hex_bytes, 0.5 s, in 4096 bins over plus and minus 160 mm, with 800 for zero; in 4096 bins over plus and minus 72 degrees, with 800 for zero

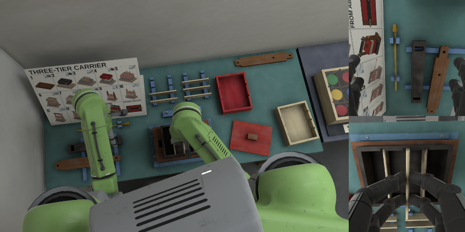R 24 1088 221, -2 100 0, -99 -2 -15, 0, tips 19 -6 147, 18 9 147, -18 8 146, -18 -8 146. L -248 1090 263, 0 100 0, 15 0 -99, 126, tips 18 74 147, 18 -74 147, -18 -74 147, -18 74 147. Base. Camera 1235, -1 96 26, 100 1 0

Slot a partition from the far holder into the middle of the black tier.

7F27ED8728108057DDFFF80080C7F580080080080081C80B800800800800800800800800800000800800800800800800800800800800800800800800800
